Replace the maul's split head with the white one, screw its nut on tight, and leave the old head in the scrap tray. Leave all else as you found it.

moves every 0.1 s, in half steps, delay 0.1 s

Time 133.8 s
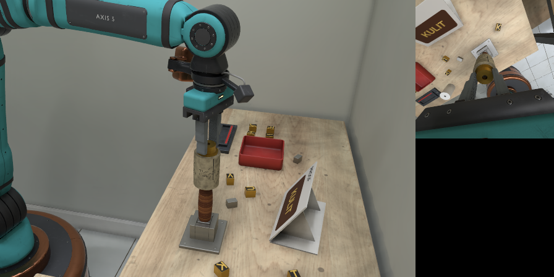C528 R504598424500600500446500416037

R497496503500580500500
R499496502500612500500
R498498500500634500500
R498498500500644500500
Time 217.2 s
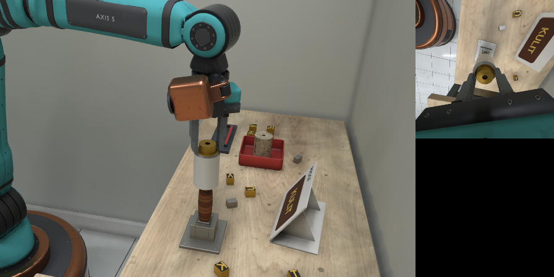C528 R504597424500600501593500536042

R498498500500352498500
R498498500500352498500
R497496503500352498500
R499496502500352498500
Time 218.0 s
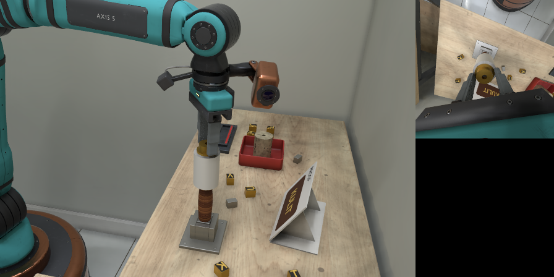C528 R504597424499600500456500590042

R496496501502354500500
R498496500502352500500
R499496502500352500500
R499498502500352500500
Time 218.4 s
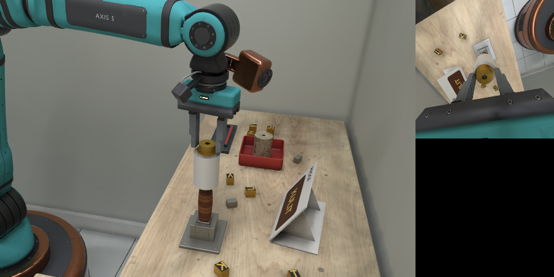C528 R504597423500600500404500528042

R499498502500352500500
R498498500500354500500
R498498500500364502500
R497496503500382502500
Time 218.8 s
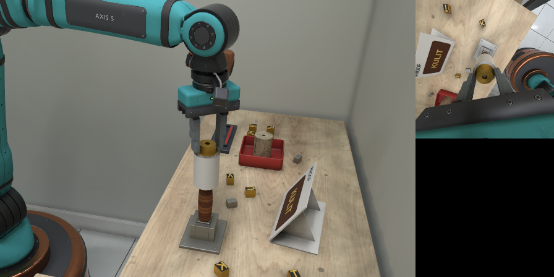C528 R504597423500600500414500448042

R497496503500420502500
R499496502500456500500
hold
R498498500
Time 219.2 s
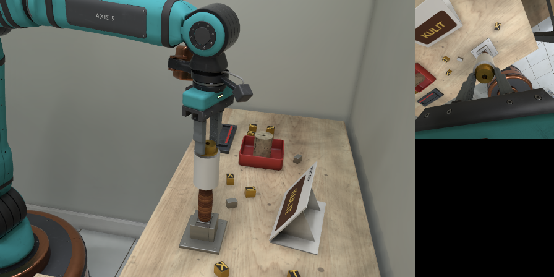C528 R504597424500600500445500416042

hold
hold
R497498503500520500460
R497498503500542500460
R499498502500580500463
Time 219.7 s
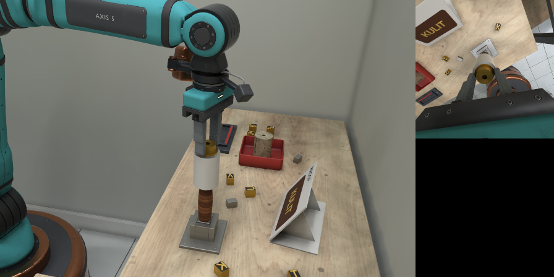C528 R504597423500600500444500417037

R498498500500612500500
R498498500500634500500
R496498501500644500500
R496498501500648500500
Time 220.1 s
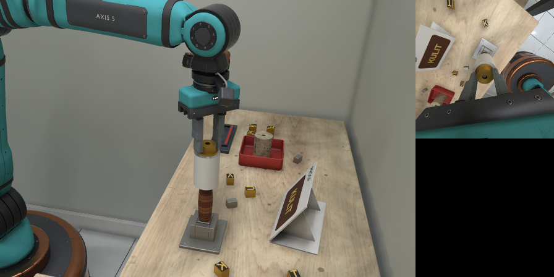C528 R504597424500600500410500457034

R496498501500648500500
R497498503500648500500
R497498503500648500500
R497498503498648500500
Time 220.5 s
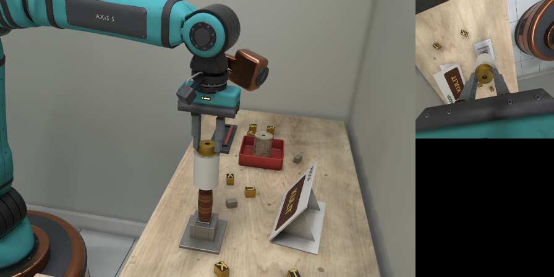C528 R504597423500600501407500537034

R499498502498648500500
R498498500500646500500
R496498501500648500500
R496498501500648500500
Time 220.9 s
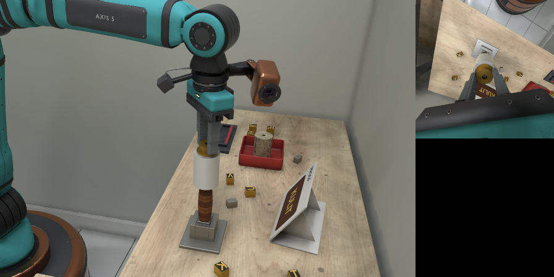C528 R504598424500600500465500594034

R497498503498648500500
R499498502499648502500
R499498502500646502500
R498498500500648502500
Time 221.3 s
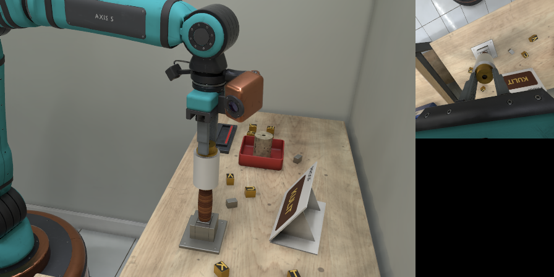C528 R504598424500600500546500589034

R497498503500648500500
R497498503500648500500
R497498503500648500500
R499498502500648502500
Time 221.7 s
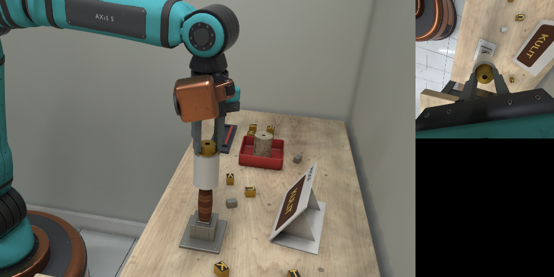C528 R504598424500600500597500526034

R498498500500648502500
R498498500500648500500
R496498501500648500500
R497498503500648500500
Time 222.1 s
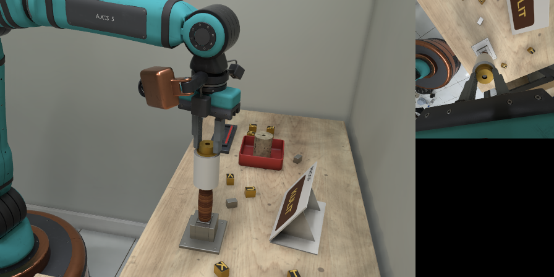C528 R504598424500600500584500446034

R499498502500646500500
R499498502500636500500
R498498500502618500500
R498498500502580500500
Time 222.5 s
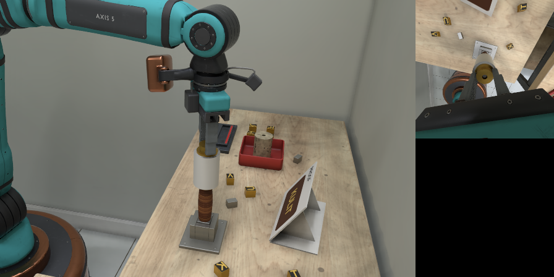C528 R504598424500600500518500402034

R498498500500544500500
hold
hold
hold
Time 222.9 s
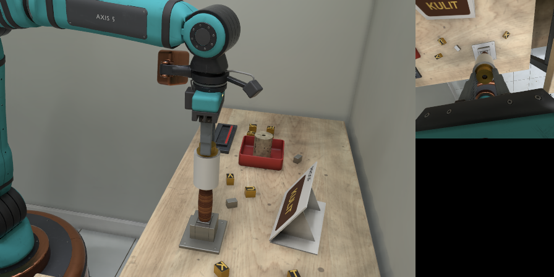C528 R504598424500600500483500401034

hold
R497498503500482500514
R497498503500460500509
R497498503500424500500
R498496500500394500500
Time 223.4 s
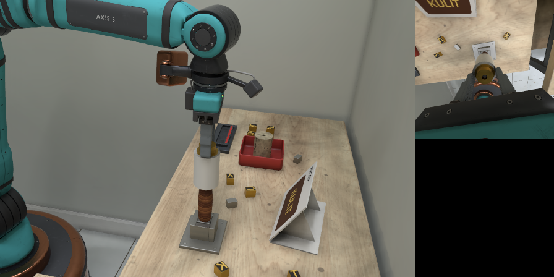C528 R504598424500600500490500400042

R498496500500372500500
R498496500500364500500
R499496502500362500500
R497496503500360500500
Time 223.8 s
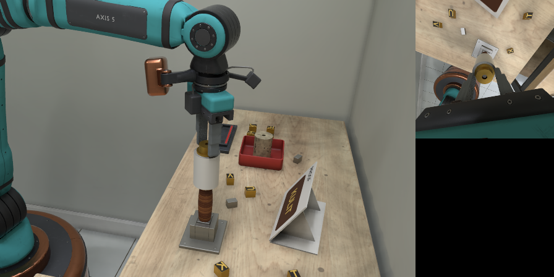C528 R504598423500600500552500415043

R499498502500360498500
R497498503500360498500
R498498500500360498500
R496496501500360500500
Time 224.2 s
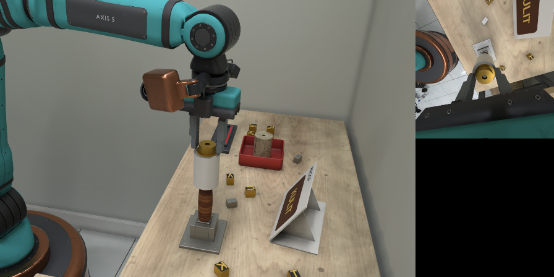C528 R504598424500600501597500476043

R498496500500360500500
R499496502500360498500
R499496502500360498500
R497498503500362498500
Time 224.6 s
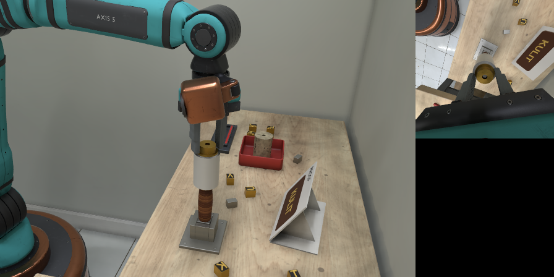C528 R504598423499600501585500552043

R496498501500372498500
R498498500500388498500
R498496500500424498500
R499496502500458500500
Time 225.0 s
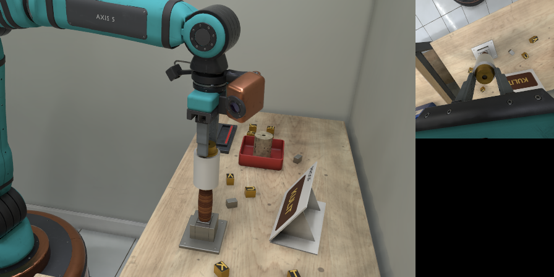C528 R504598424500600500528500596043

hold
hold
hold
hold
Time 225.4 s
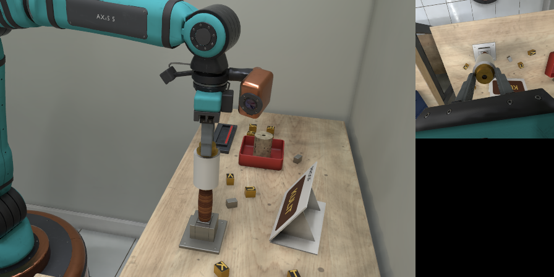C528 R504598424499600500510500600043

R496498501500502498460
R496498501500502498460
R496498501500500500466
R498498500500500500500
R498498500500510500500
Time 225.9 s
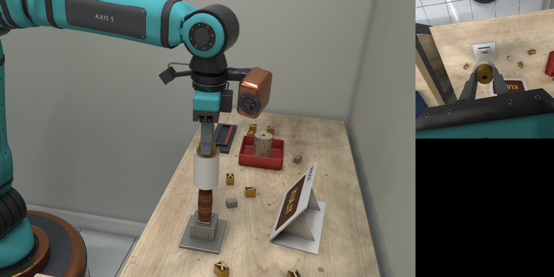C528 R504598424500600500510500599034

R499498502500528500500
R499498502500558500500
R499498502500594500500
R498498500500622500500
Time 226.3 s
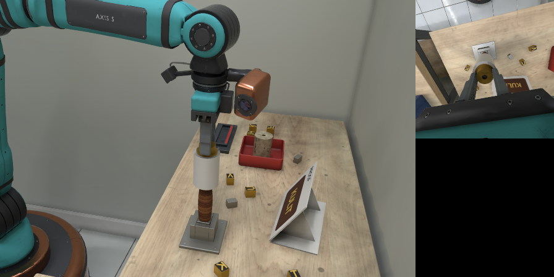C528 R504598424500600500523500597034

R496498501500636500500
R496498501500642500500
R499498502498644500500
R499498502498644500500
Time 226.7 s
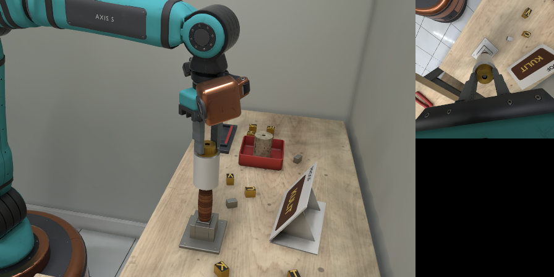C528 R504598423500600501581500559034

R499498502498644500500
R498498500500644500500
R496498501500644500500
R498498500500632500500
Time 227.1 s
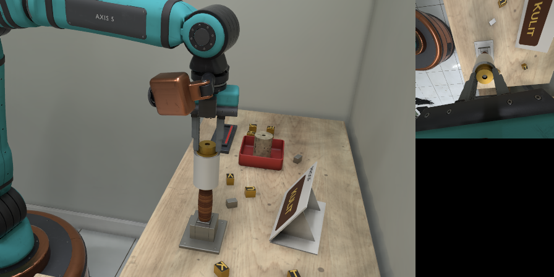C528 R504598424500600500598500482034

R498498500500612500500
R499498502500592500500
R499498502500580500500
R499498502500576500500
